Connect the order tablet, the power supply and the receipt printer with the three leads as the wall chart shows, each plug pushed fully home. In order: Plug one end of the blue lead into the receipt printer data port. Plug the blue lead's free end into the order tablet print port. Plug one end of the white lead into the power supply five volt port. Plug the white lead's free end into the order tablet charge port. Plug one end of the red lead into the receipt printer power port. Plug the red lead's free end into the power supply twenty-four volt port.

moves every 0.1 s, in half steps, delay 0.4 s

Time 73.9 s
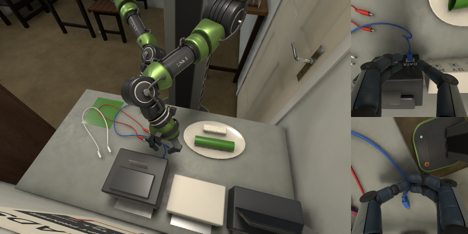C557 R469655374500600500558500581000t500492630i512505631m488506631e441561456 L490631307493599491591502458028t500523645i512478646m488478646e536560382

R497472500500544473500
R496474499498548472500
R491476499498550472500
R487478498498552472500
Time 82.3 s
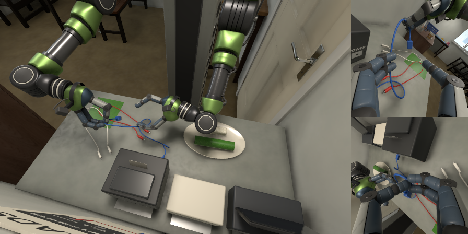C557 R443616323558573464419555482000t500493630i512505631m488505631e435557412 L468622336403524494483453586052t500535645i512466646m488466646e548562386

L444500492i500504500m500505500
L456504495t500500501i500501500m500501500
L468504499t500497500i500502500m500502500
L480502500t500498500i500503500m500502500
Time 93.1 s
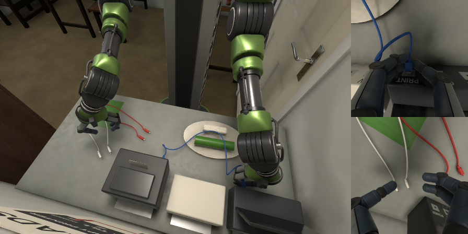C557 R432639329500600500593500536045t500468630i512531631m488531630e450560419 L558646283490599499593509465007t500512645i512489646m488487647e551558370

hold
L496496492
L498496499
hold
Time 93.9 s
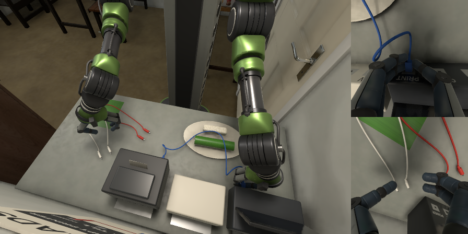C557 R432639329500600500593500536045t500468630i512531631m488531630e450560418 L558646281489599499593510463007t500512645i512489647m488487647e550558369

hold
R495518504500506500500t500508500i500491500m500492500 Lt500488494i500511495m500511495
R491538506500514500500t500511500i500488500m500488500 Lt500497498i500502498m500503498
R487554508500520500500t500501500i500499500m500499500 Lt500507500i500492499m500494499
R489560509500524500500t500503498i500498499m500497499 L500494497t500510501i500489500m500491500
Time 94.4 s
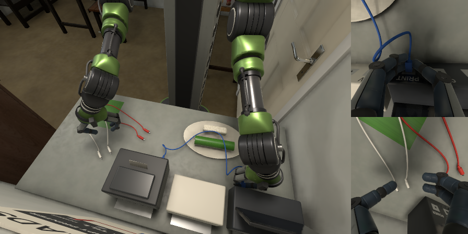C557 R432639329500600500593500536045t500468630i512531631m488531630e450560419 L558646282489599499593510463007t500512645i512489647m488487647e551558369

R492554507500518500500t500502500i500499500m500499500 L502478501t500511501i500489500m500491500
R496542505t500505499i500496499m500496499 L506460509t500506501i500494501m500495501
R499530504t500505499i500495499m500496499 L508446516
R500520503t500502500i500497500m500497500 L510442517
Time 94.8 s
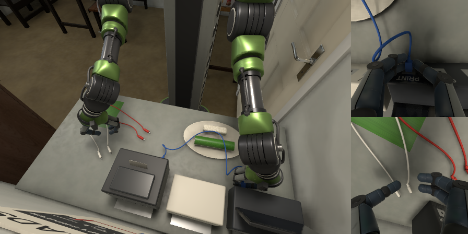C557 R430647330500600501596500526034t500474629i512525631m488525630e449559415 L557646281489599499592510463017t500518645i512484646m488483646e550558369

R500512503i500499500m500500501 L510440517
Rt500502500i500498500m500498500 L509444514
Rt500500501i500500501m500500501 L506460509
Rt500502499i500498499m500498499
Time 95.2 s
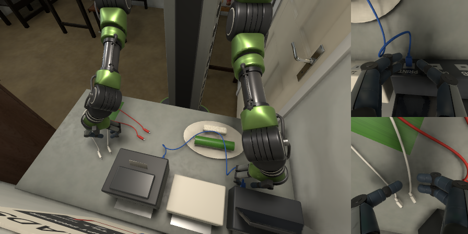C557 R430654330500600501597500522023t500480628i512520630m488521630e449557411 L559638282489599498592510463029t500524646i512478647m488478647e551559374

Rt500499501i500500501m500499501
Rm500499500
Rt500499501
hold
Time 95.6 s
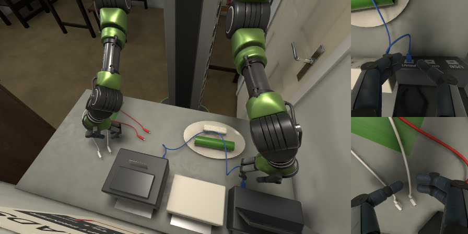C557 R430654330500600501597500522022t500480629i512519630m488520630e449557410 L560631284489599498592510463029t500524646i512478647m488478647e551560377

Rt500505500i500494500m500495500
hold
Rt500505500i500494499m500495500
Rt500505500i500494499m500495500
Rt500505500i500495500m500495500
Rt500505500i500495500m500495500
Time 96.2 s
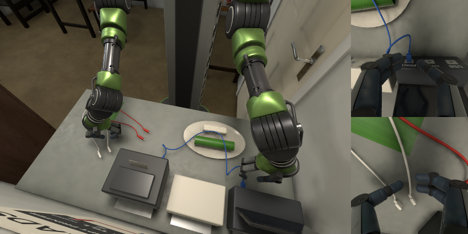C557 R430654330500600500597500522018t500482630i512517631m488517631e449557410 L560631284489599499592510463029t500524646i512478647m488478647e551560377

Rt500505500i500495500m500495500
Rt500505500i500495500m500495500
Rt500505500i500495500m500495500 L487496508500498503500t500508500i500492500m500492500
R500496503t500506499i500494499m500494499 L463494517501492508500t500511500i500488500m500488500
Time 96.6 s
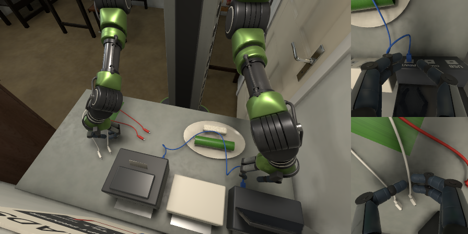C557 R430654330500600501597500522006t500488630i512510631m488511631e449557410 L560631284489599499592510463029t500524646i512478647m488478647e551560377

Rt500501499i500494499m500494499 L430490531504482515500t500510500
Ri500498499m500496499 L402486543506474522500i500494500
Rt500505497i500497498m500497498 L382484550509466529500
R499496502t500508496i500496497m500496497 L371484555511462533500
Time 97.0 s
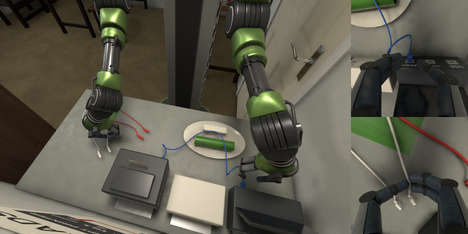C557 R430654330500600501597500522000t500491631i512507632m488508632e449557410 L559631284488599499593511464036t500527646i512474647m488474647e551560377

Rt500510494i500494496m500495496 L367484557511460535500
R499494502 L367484557513458537500
R500492503t500508495 L366484558512456538500
R500488503 L366484558513454539500
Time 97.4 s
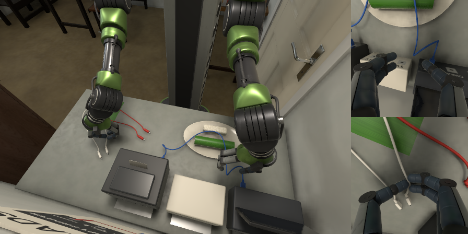C557 R430654330500600500597500522000t500491631i512505632m488506632e449557410 L542629291475597499595524479051t500535646i512466647m488466647e550561380

R500482503 L366484558513454539500
R500476503 L368484559513454539500
R500470503 L366484558512454541500
R499460502500500497500 L366484558512454541500
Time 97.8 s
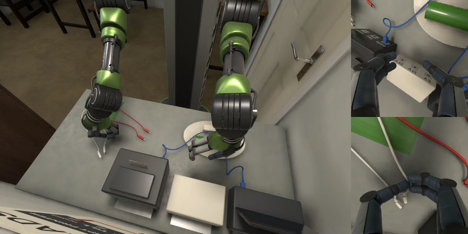C557 R430653330500600501597500522000t500493630i512505631m488506631e449557411 L519626300456590496590544505052t500535646i512466647m488466647e549561385

R499452502501498491500 L366484558513456539500
R498448503506496482500 L365486560512458538500
R502446504510492470500 L369486558511460535500
R505442506512488459500 L377486554511464533500
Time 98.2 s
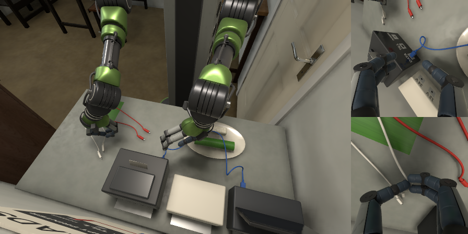C557 R430649330500600500597500522000t500493630i512505631m488506631e449558413 L495624310440579487573561531052t500535646i512466647m488466647e549562390

R512442511513486452500 L394486547509470529500
R517444515514486451500 L413488538506478522500
R520446517513486452500 L441492526504484515500
R521448518513486455500 L468496516
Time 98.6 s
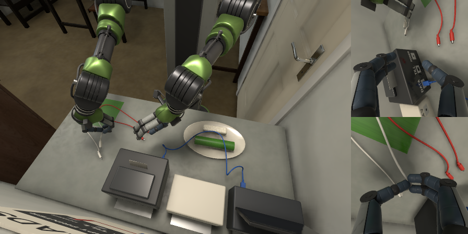C557 R430639331515599505595484526000t500493630i512505631m488506631e447559416 L470621320428565474546572552052t500535646i512466647m488466647e550562396

R520454517512488459500
R517460515509490467500
R512472511506494478500
R507484508
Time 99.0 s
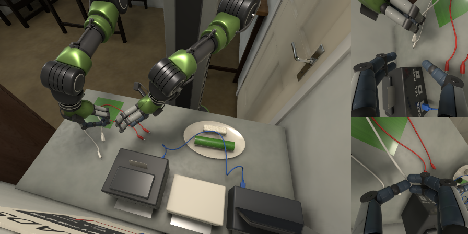C557 R433631333538591514586459530000t500493630i512505631m488506631e445558415 L458620324426559468534574558052t500535646i512466647m488466647e551562396

hold
hold
Ri500495497
hold
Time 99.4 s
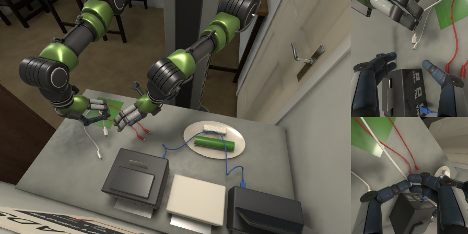C557 R436625336553582521576443532000t500493630i512505631m488506631e442558413 L458620325425558468532574559052t500535646i512466647m488466647e551562397

L496500502499502502500t500495500i500504500m500505500
L481512506500510507500t500489500i500511500m500512500
L460524511501518513500t500496499i500503499m500503499
L442536512500528520500t500497500i500502500m500503500
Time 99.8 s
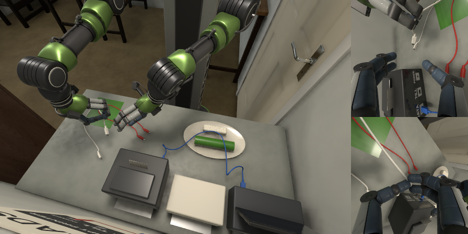C557 R436624336554582521575442532000t500493630i512505631m488506631e442558412 L458620325425558468532574559052t500535646i512466647m488466647e551562397

L432542512501534523500t500499500i500501500m500501500
L432540508501530523500t500495499i500504499m500505499
R502498501 L438534504501524518500t500497500i500503500m500503500
L450524501i500501500m500501500
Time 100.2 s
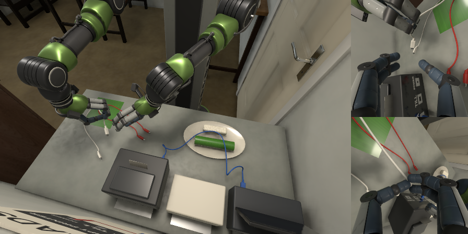C557 R436624336554582521575442532000t500493630i512505631m488506631e442558412 L453622326421555473533576557038t500528645i512472646m488472647e549562395

L463518500t500496499i500503500m500503500
L479510502t500499500i500500501m500501500
L492504501t500496499i500503499m500503499
Lt500501501i500502500m500501500
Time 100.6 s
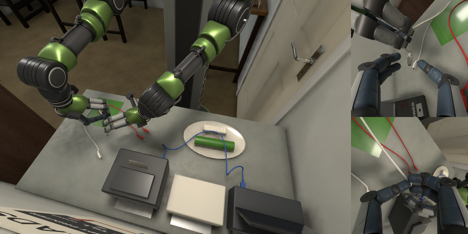C557 R436624336554582521575442532000t500493630i512505631m488506631e442558412 L442629327411544488532579552033t500525645i512475646m488475646e541561386

Lt500498500m500502500
Lt500502501m500500501
hold
hold
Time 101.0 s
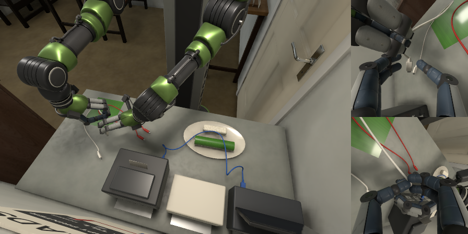C557 R436624336554582521575442532000t500493630i512505631m488506631e442558413 L438631327411543489532580551028t500522645i512476646m488477646e537560383

L500500503499498502500t500499500m500501500
L500500503499496504500t500496499i500502500m500503499
Lt500496500i500503500m500504500
L502500501t500495500i500504500m500505500
Lt500496500i500504500m500505500
Lt500495500i500504500m500505500
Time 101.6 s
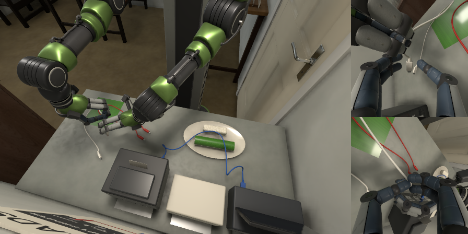C557 R436624336554582521575442532000t500493630i512505631m488506631e442558412 L438631327411543489532580551029t500523646i512478646m488477647e537560383

Lt500495500i500504500m500505500
Lt500495500i500504500m500505500
Lt500495500i500504500m500505500
Lt500499500i500504500m500502500
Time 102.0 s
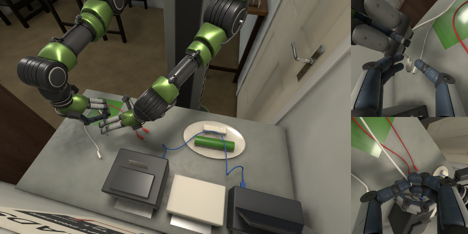C557 R436624336554582521575442532000t500493630i512505631m488506631e442558412 L438631327410542487530580552019t500518645i512481646m488482647e538560383

Lt500501500i500505500m500500499
Li500505500m500500499
Li500505500
Li500506500
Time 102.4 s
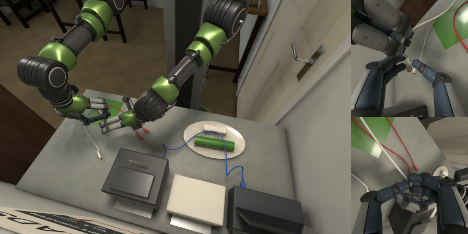C557 R436624336554582521575442532000t500493630i512505631m488506631e442558412 L438631327410542487530580552010t500513646i512486646m488487647e538560383

Li500506499
Li500507499
Lt500497499i500503499m500501500
Lt500494498i500505498m500503499
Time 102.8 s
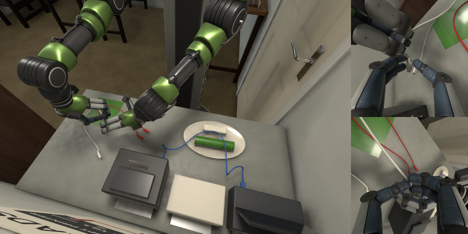C557 R436624336554582521575442532000t500493630i512505631m488506631e442558412 L438631327410542487530580552010t500515646i512489647m488486647e538560383

Rt500505497i500496498m500497498 Lt500490496i500507496m500506498
Rt500499498i500503499m500503499 Lt500490496i500508496m500507498
Rt500491499i500509499m500509499
Rt500489500i500512500m500511500
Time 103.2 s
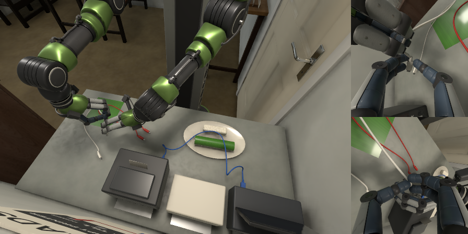C557 R436624336554582521575442532000t500493630i512505631m488506631e442558412 L438631327410542487530580552009t500515646i512492648m488486647e538560383

Rt500489501i500511500m500511501
Rt500495501m500505501
Ri500502500
hold
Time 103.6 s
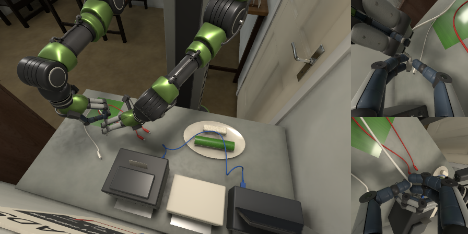C557 R436624336554582521575442532000t500491629i512508630m488508630e442558412 L438631327410542487530580552007t500513645i512492647m488487647e538560383

hold
hold
R496490499 L514496505498502499500
R484472495 L535492506498504493500
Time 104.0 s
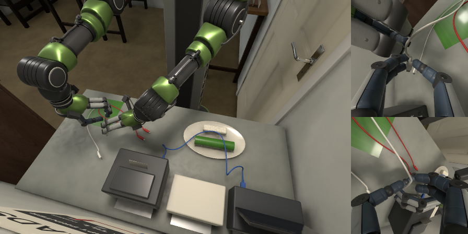C557 R436624336554582521575442532019t500481630i512518630m488517631e442558412 L438631327410542487530580552007t500514645i512492647m488487647e538560383

R471458489496498505500t500492500i500508500m500508500 L569486508493508485500
R463456483492494514500t500486500i500514500m500514500 L603482508490514476500
R461480479487488525500 L628480504488520466500
R462516475482484534500 L643480498487522461500
R464552471478480541500i500503500 L650482488485524457500
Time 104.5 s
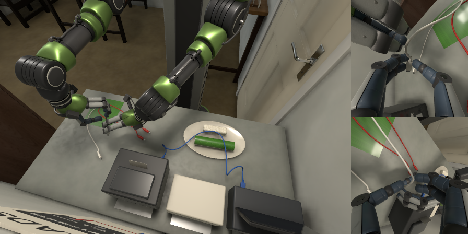C557 R435623335554582521575442532019t500482630i512517630m488517631e442557412 L440631327410543488531580551007t500514645i512492647m488487647e539561384

R466574468474478546500 L650486481484526454500
R468582469473478547500 L649490472483526453500
R471582472473478547500 L648492464484528451500
R474574474478482541500 L646496456482528450500
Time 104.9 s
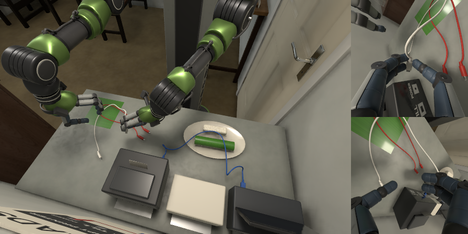C557 R429619332543589518579454539045t500468630i512530631m488530631e442557412 L459628328418557493549576542007t500514645i512492647m488487647e547562391

R480562480481484533500 L644498449482528450500
R486544485486490522500 L640502441482528450500
R493526492 L636506436482528450500
L630510427482526450500
